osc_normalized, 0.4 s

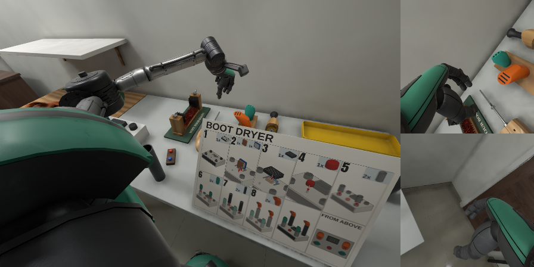R 437 -396 235, -1 0 -100, 82 -57 -1, 68, tips 15 5 124, 23 88 126, 6 88 125, -10 40 66, -21 39 60. L 576 440 203, -2 21 -98, -99 -14 -1, 37, tips 15 -21 124, 24 -73 126, 7 -73 125, -10 -40 66, -21 -39 60. Base. Head 46 38. Camera 117 62 534, 46 57 -68, 71 -69 -9

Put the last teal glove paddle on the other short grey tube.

[0.000, 0.000, 0.000, 0.000, 0.000, 0.000, -0.43, 0.000, 0.000, 0.000, 0.000, 0.000, 0.000, 0.000, 0.000, 0.000, 0.000, 0.000, 0.000, 0.000, 0.000, 0.000, 0.479, -0.266, -0.173, 0.055, 0.022, -0.062, 0.22, 0.000, 0.000, 0.000, 0.000, 0.000, 0.000, 0.000, 0.000, 0.000, 0.000, 0.000, 0.000, 0.000, 0.000, 0.000, 0.000, 0.000, 0.000, 0.000, 0.000]
